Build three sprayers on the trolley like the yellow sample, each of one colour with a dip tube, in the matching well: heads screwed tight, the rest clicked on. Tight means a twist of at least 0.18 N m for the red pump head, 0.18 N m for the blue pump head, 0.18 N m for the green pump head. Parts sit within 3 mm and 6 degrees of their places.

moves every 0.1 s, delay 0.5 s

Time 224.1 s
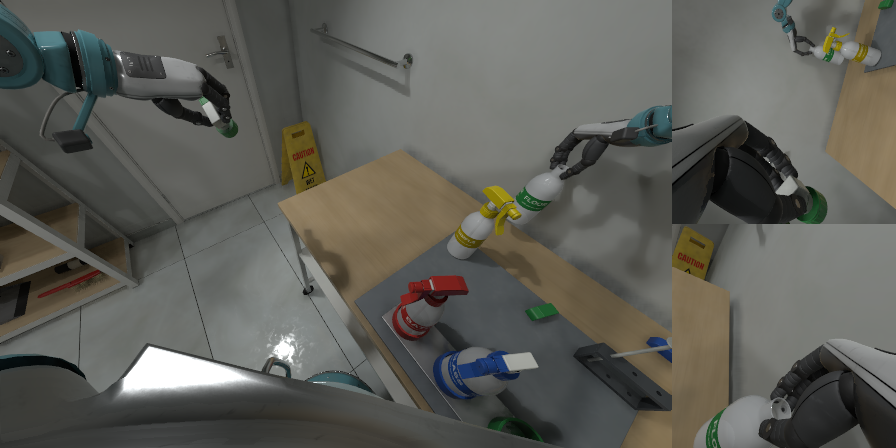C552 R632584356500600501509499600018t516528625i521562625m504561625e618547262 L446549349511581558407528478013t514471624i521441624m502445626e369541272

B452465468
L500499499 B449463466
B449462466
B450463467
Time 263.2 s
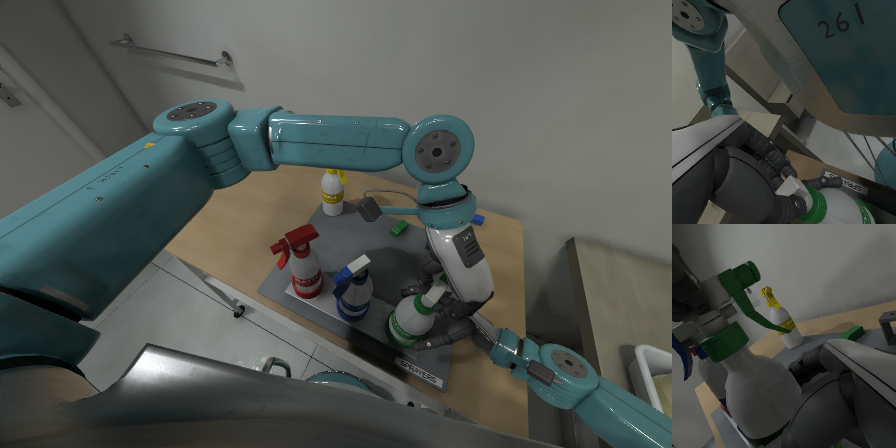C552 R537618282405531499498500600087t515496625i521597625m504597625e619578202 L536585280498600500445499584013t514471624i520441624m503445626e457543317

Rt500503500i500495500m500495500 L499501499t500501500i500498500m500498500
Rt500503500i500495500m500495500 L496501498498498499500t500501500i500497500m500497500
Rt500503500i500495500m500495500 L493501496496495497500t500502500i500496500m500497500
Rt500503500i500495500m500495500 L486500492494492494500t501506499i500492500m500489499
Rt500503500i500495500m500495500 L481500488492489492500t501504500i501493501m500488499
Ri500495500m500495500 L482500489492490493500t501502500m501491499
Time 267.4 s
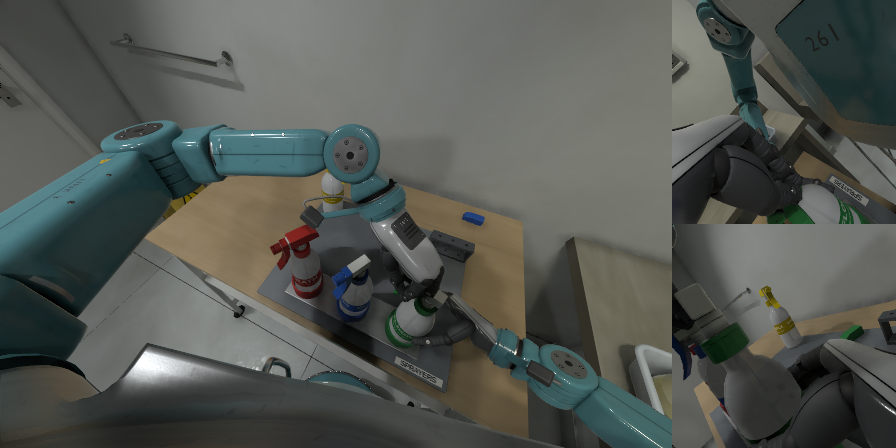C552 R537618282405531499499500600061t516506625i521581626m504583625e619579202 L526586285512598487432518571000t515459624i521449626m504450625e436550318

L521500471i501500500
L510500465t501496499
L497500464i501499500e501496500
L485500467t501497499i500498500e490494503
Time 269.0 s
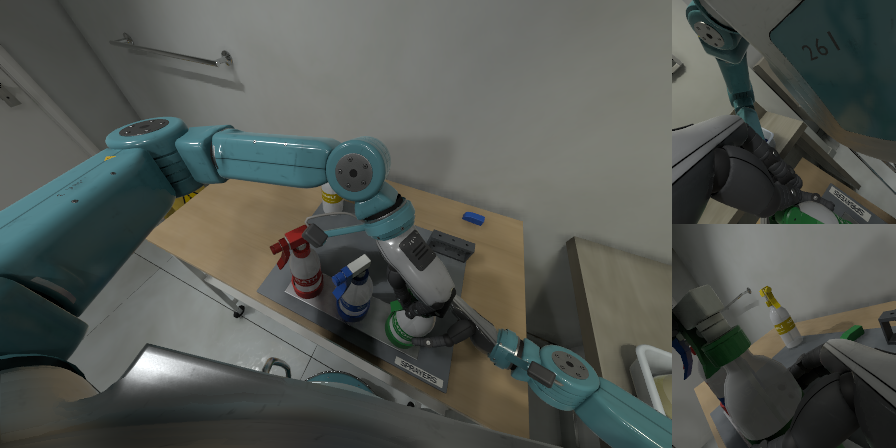C552 R537618282405531499499500600061t515506624i521581625m504583625e619578202 L526586278512598487432517571000t514461624i521452625m504450625e437549318

L518498501i500498500
L507494500i500498500
L499490499501499500500
L496486496501497501500e495485503
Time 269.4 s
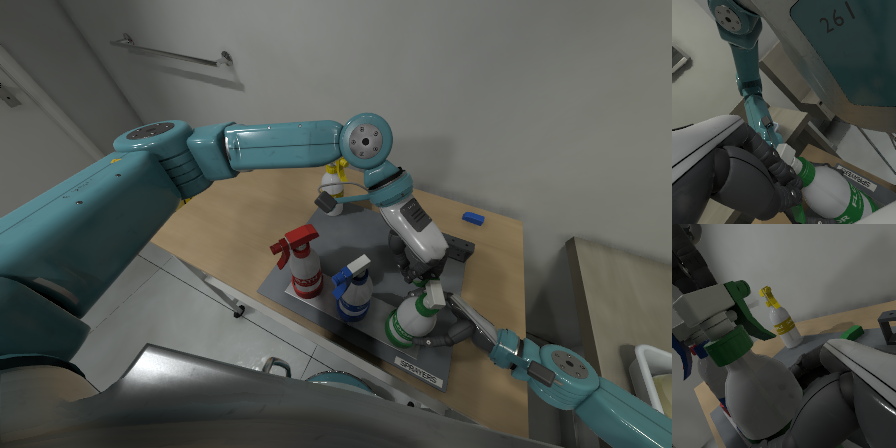C552 R537618282405531499499500600061t515506624i521581625m504583625e619578202 L531586292512598487432518572000t514461624i522452625m504452625e441550318

L496487491502494503500t501496499e494481503
L497491484504490505500
L498495480505488506500
L498497479505487507500
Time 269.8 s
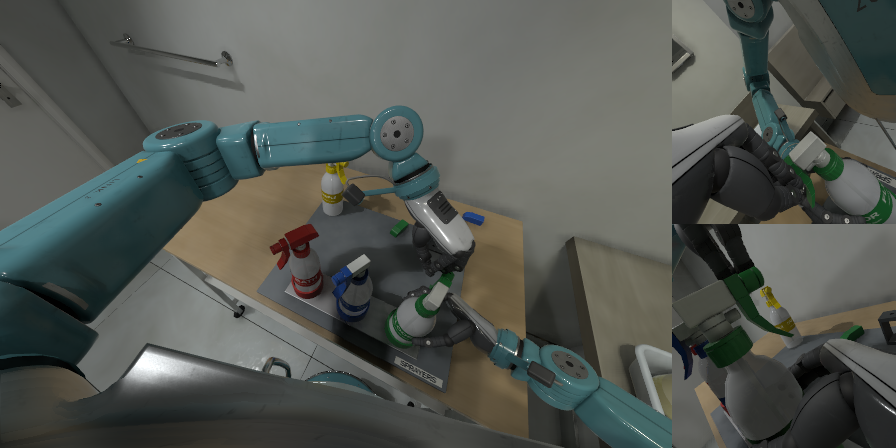C552 R537618282405531499499500600061t515507624i521581625m504583625e619578202 L539585293511598487432517572000t514461624i521452625m504451625e449549318

L498498482505488506500t500496499i501498500
L499499486504491504500
L499499492502495503500
Rt502519499 Li500497500
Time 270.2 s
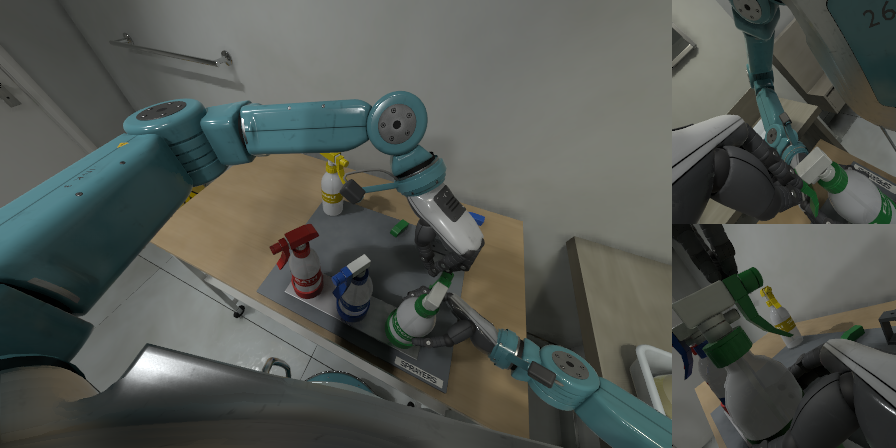C552 R537617282405531499498500600061t515506624i521581625m504583625e619578202 L538580290508599491426512566000t514461624i521452625m504451625e447542319

Lt501497499
L500500500
hold
hold
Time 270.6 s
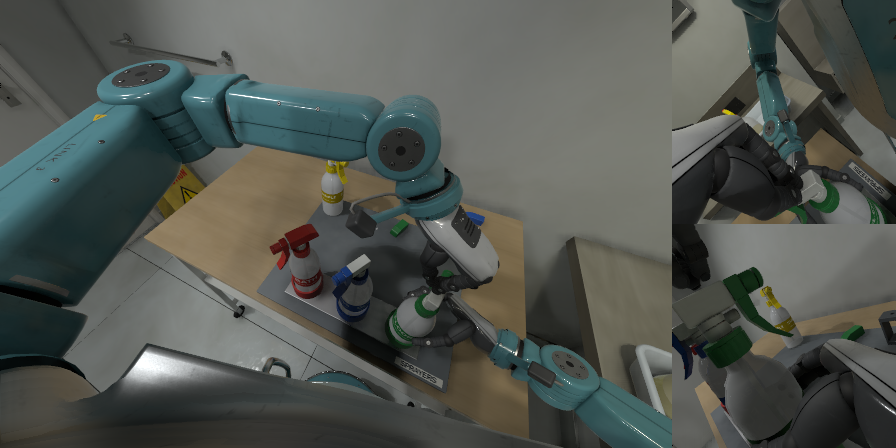C552 R537618282405531499498500600061t515506624i521581625m504583625e619578202 L536579283501600499416501554000t514461624i522452625m504451625e448533318

hold
L500501498500503500500t500499499i501496500m500498500
L500502497500506500500t500506500i502487502m500490501
L500504496500509500500t500515500i502479501m500486500
L500505495501510500500t501517500i501478500m500482500
L500504496501508500500t501512500i499485499m500487500
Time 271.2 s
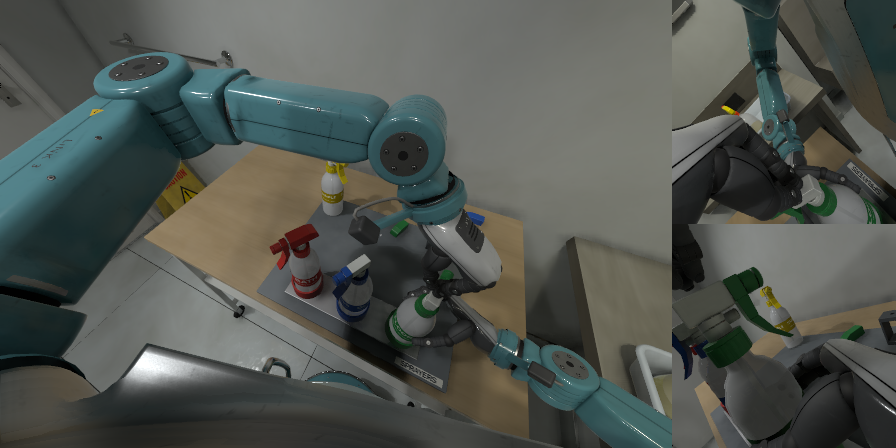C552 R537618282405531499499500600061t515506624i521581625m504583625e619578202 L536579282499600500415500552000t514461624i521452625m504451625e449532318

L500503498i499492499
L500503500500501500500
L500503500
L500506500
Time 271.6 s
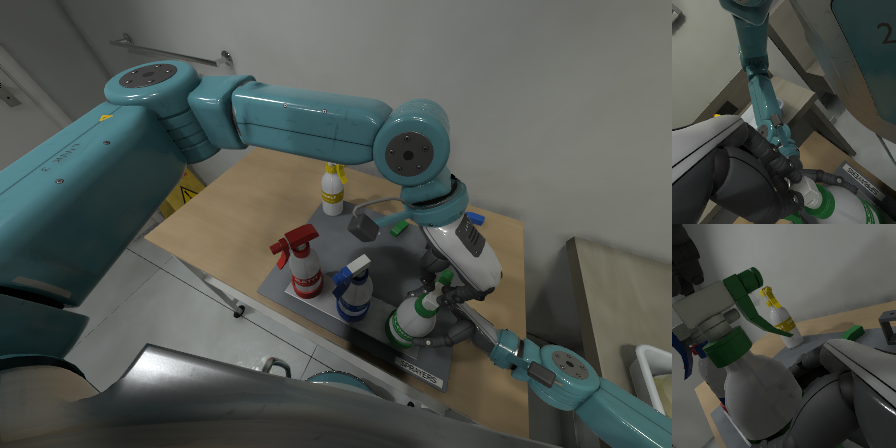C552 R537618282405531499499500600061t515506624i521581625m504583625e619578202 L536580281499600500420500560014t514469624i523440627m504440625e450533318

L500510500t500499501i499501500
L499510500
L499507500
L500504500
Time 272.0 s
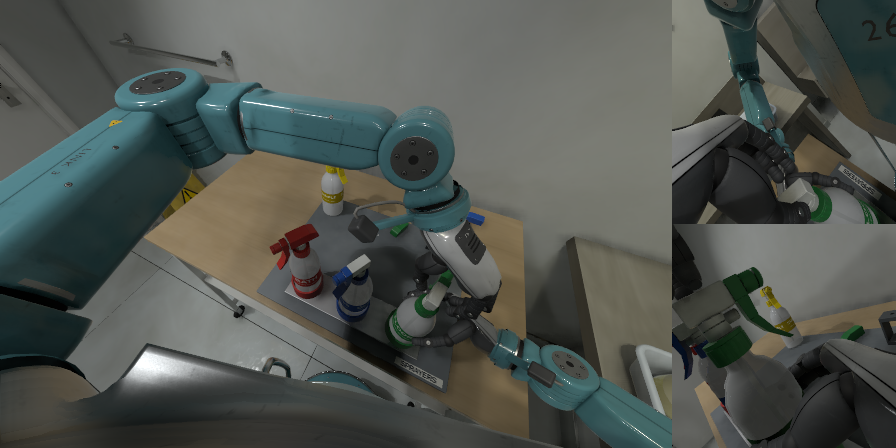C552 R537618282405531499499500600061t515506624i521581625m504583625e619578202 L536582280500600501423499564034t515478624i522429626m504430625e452535318

Le500497500
hold
hold
hold
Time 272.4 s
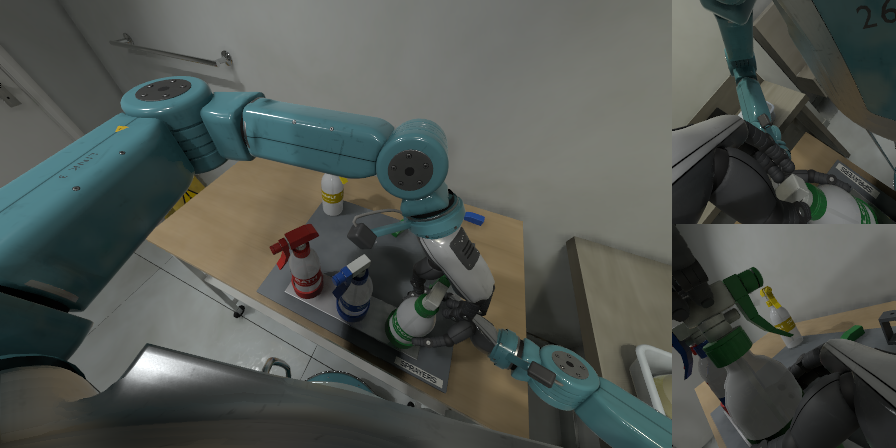C552 R537618282405531499499500600061t515506624i521581625m504583625e619578202 L536585280499600500423499564033t515477625i521429626m504430625e451537318

Rt503528497i499483498m500489498 Lt500494500i500506500m500504501
Rt503530497i499481498
Ri500481497 Lt500494500i500507500m500505500
Ri500481497m501488498 Lt500494500i500507500m500506500
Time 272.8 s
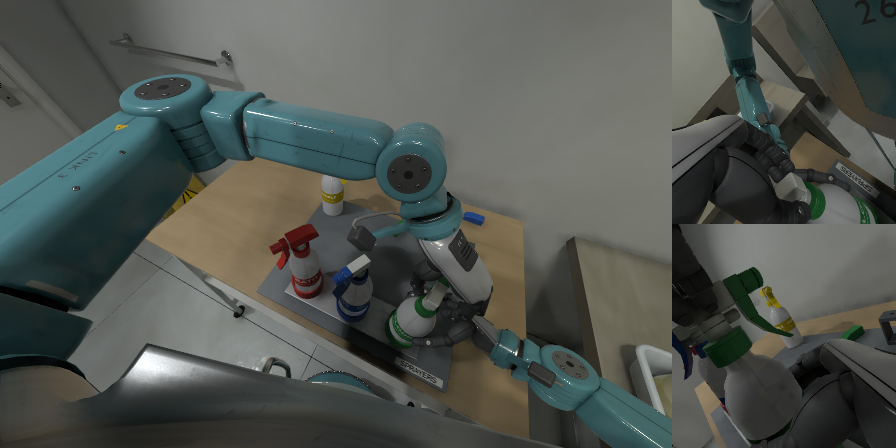C552 R537617282405531499499500600061t515506624i521581625m504583625e619578202 L536586280500600501423499564032t515477625i521430626m504430625e451537318

Lt500495500i500507500m500506500
Lt500495500i500507500m500506500
Lt500499499i500502499m500506499
Lt501493498i500506498m500503499
Lt502481493i499512495m500505497
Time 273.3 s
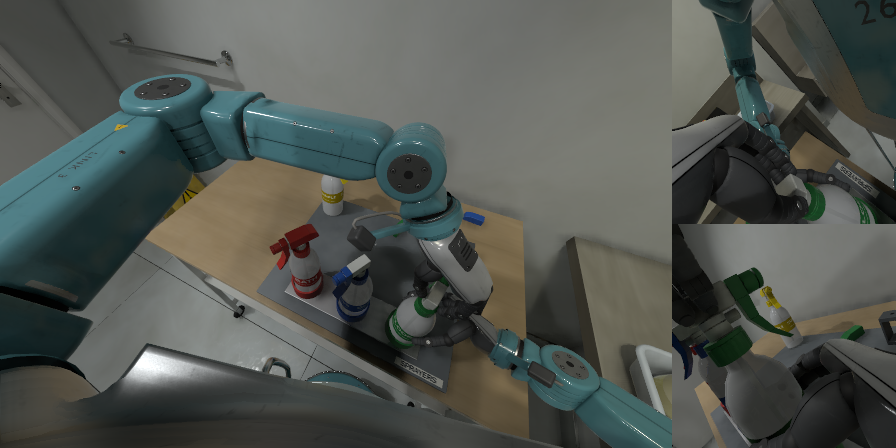C552 R537618282405531499499500600060t516507624i521581625m504583625e619578202 L536586280500600501423499564021t515471625i521436626m504435626e451537318

Lt503471489i499518493m500507496
L500500500500505500500t503469488i499520492m500509496
L499500500500512500500
L499500500500518500500t503471488m501509496
L500500500499520501500
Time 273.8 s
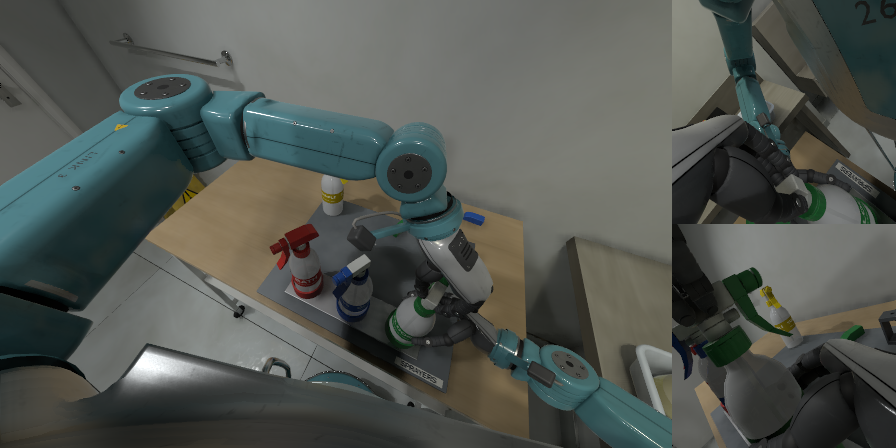C552 R537618282405531499499500600060t516507624i521581625m504583625e619578202 L536586280500600501423499564015t515470625i521441626m504440626e451537318

L500500500499521501500
L500500501500521500500
Rt501530496 L499500501500520500500
L499500501500520500500
